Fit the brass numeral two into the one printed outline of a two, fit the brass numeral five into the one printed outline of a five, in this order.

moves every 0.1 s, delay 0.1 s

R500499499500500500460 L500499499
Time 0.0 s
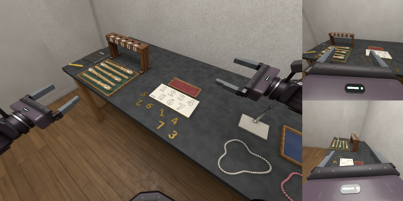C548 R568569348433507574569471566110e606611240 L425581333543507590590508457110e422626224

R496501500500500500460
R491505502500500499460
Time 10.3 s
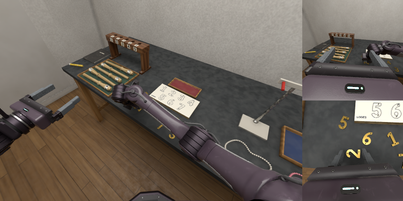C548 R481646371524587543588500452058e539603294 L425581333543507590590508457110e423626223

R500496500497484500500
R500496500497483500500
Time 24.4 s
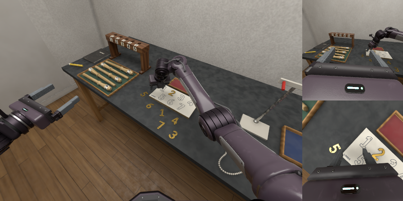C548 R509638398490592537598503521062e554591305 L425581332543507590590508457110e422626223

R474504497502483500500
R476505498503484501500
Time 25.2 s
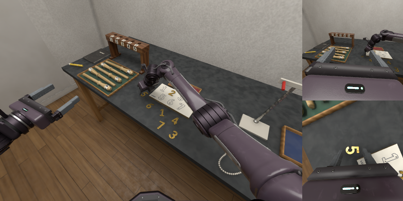C548 R491644397476591535583500555062e548587306 L425581332543507590590508457110e422626223

R501501499
hold
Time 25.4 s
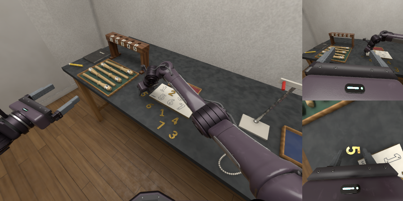C548 R490645397476591535583501555062e548588306 L425581332543507590590508457110e422626223

hold
R500500500
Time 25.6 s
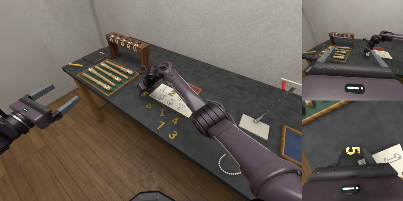C548 R490646397476591535584501555062e548588306 L425581332543507590590508457110e422626223

R499502502
R497504503
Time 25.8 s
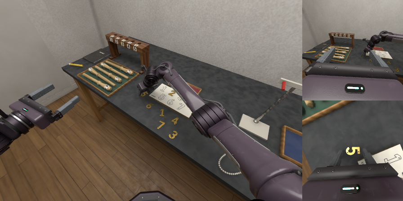C548 R490646398476591535584501555062e548587306 L425581332543507590590508457110e422626223

R497506504
R499507503
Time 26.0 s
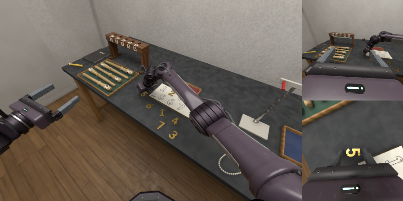C548 R489647399476591535583501555062e546586307 L425581332543507590590508457110e422626223

R500507501
R501506499
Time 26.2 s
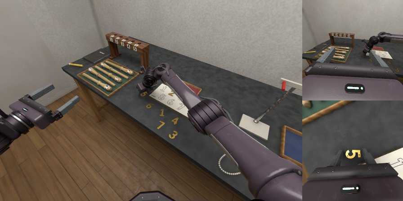C548 R488649400476591535584501555062e544584307 L425581332543507590590508457110e422626223

R501503499500499500500
hold
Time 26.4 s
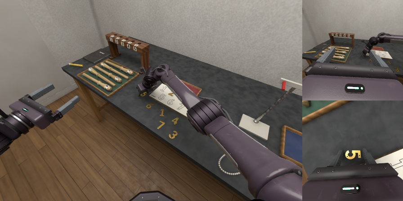C548 R488650400476591535583500555062e544584307 L425581332543507590590508457110e422626223

hold
hold
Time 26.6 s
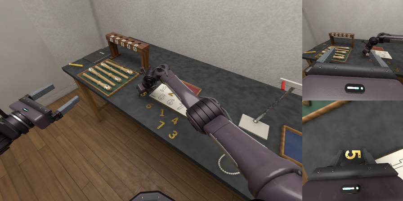C548 R488650400476591535583500556062e543583308 L425581333543507590590508457110e422626223

R501501499500500500484
L501499499
hold
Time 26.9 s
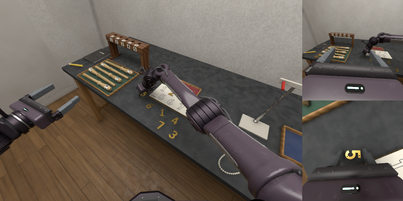C548 R488650400477591535583500556062e543583308 L425581333543507590590508457110e422626224

hold
hold
